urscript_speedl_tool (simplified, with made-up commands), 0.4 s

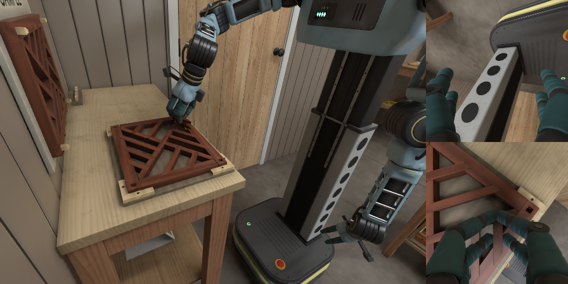R -97 288 623, -33 92 19, 41 -4 91, 0, tips 19 -7 130, 19 6 130, -19 14 131, -19 -12 131. L 525 658 485, 29 80 52, -92 39 -8, 112, tips 19 66 131, 19 -66 131, -19 -66 131, -19 66 131. Base. Camera 1220, 3 52 85, 100 -6 0

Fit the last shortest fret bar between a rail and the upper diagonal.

right: speedl(in_tool([-0.007, 0.001, 0.020, 0.00, 0.00, 0.00]), a=5)
right: rq_move(255)
right: set_thumb([0.000, 0.000, 0.000])
right: set_index([0.000, 0.000, 0.000])
right: set_middle([0.000, 0.000, 0.000])
right: set_ring([0.000, 0.000, 0.000])
left: speedl(in_tool([0.000, 0.000, 0.000, 0.00, 0.00, 0.00]), a=5)
left: rq_move(0)
left: set_thumb([0.000, 0.000, 0.000])
left: set_index([0.000, 0.000, 0.000])
left: set_middle([0.000, 0.000, 0.000])
left: set_ring([0.000, 0.000, 0.000])
set_base([0.000, 0.000, 0.000])
